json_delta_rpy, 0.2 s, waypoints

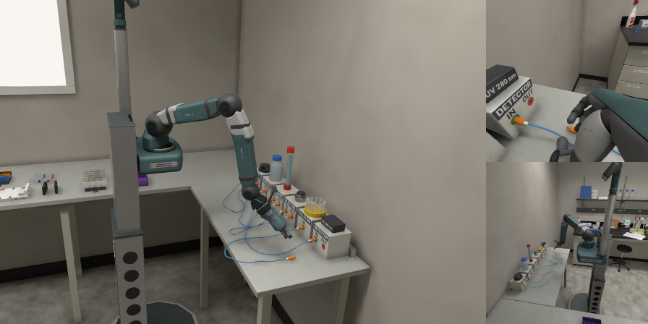R 516 -368 98, 63 16 -76, 1 -98 -20, 15, tips 17 26 106, 17 69 108, 6 43 74. Camera -189 -1581 897, 35 87 -34, 93 -36 4

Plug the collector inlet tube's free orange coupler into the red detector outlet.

{"arm": {"position": {"x": -26.9, "y": -29.9, "z": -29.3}, "rotation": {"roll": -6.0, "pitch": 0.1, "yaw": 0.0}, "thumb": {"thumb_x": -0.1, "thumb_y": -0.4, "thumb_z": -0.5}, "index": {"index_x": 0.0, "index_y": 0.4, "index_z": 0.1}, "middle": {"middle_x": 0.0, "middle_y": 0.0, "middle_z": 0.2}}}
